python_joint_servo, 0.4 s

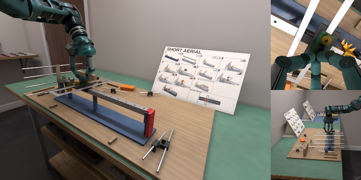R joints -20 44 45 -38 -102 -74, 574 106 144, 1 1 -100, 1 100 1, 5, tips 0 -10 152, 10 6 152, -9 5 152. Torso joints 797. Base. Camera 244 -362 315, 78 50 -38, 56 -83 5
arm.servo_j([-0.342, 0.772, 0.790, -0.661, -1.780, -1.286])
arm.gripper.move(0.005)
arm.move_thumb(0.000, -0.010, 0.152)
arm.move_index(0.010, 0.006, 0.152)
arm.move_middle(-0.009, 0.005, 0.152)
torso.move(0.797)
base.move(0.000, 0.000, 0.000)

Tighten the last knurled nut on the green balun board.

arm.servo_j([-0.345, 0.743, 0.873, -0.680, -1.800, -1.354])
arm.gripper.move(0.006)
arm.move_thumb(0.000, -0.011, 0.153)
arm.move_index(0.009, 0.006, 0.152)
arm.move_middle(-0.010, 0.006, 0.153)
